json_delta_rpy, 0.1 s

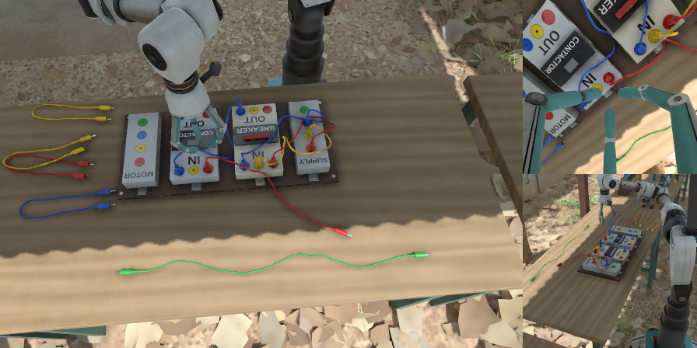R 456 -483 178, 1 -1 -100, 100 2 1, 26, tips 0 -19 199, 17 10 199, -17 10 200. Base. Camera 905 -488 876, -42 14 -90, 34 94 -2

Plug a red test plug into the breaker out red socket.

{}
